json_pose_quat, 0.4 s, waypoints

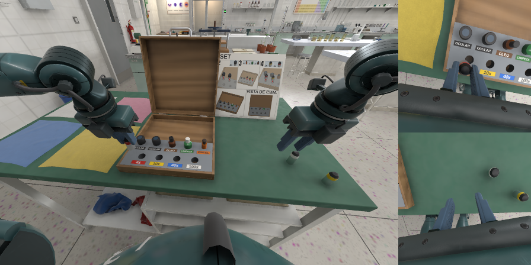R 385 -211 926, 20 7 -98, 16 -99 -4, 40. L 375 244 916, 26 2 -97, 0 -100 -2, 22. Base. Head 6 40. Camera 114 8 1182, 76 8 -64, 10 -100 0
{"right": {"position": [0.385, -0.211, 0.926], "rotation": [0.028, -0.991, -0.076, -0.104], "gripper": 0.040}, "left": {"position": [0.375, 0.244, 0.916], "rotation": [0.008, -0.991, 0.000, -0.131], "gripper": 0.022}, "base": [0.000, 0.000, 0.000], "head": [0.098, 0.700]}

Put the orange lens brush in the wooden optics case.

{"right": {"position": [0.371, -0.292, 0.923], "rotation": [0.008, -0.999, -0.029, -0.035]}, "left": {"position": [0.382, 0.234, 0.897], "rotation": [0.007, -0.991, 0.002, -0.132], "gripper": 0.016}}
